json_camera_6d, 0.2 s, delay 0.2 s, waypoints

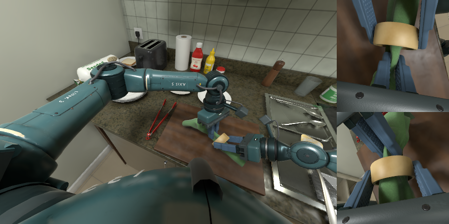R 197 111 448, -71 2 71, 69 -19 70, 62. L 173 87 468, 17 83 53, -83 40 -38, 10. Base. Camera 495, 0 -68 -73
{"right": {"position": [0.197, 0.111, 0.448], "rotation": [-0.153, -0.981, -0.118, 0.692, -0.192, 0.696], "gripper": 0.062}, "left": {"position": [0.173, 0.087, 0.468], "rotation": [0.525, 0.377, -0.763, -0.835, 0.403, -0.376], "gripper": 0.010}, "base": [0.000, 0.000, 0.000]}

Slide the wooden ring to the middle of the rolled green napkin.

{"right": {"position": [0.223, 0.116, 0.475], "rotation": [-0.172, -0.978, -0.121, 0.681, -0.207, 0.703], "gripper": 0.057}, "left": {"position": [0.202, 0.102, 0.501], "rotation": [0.523, 0.364, -0.771, -0.834, 0.403, -0.376], "gripper": 0.008}, "base": [0.000, 0.000, 0.000]}
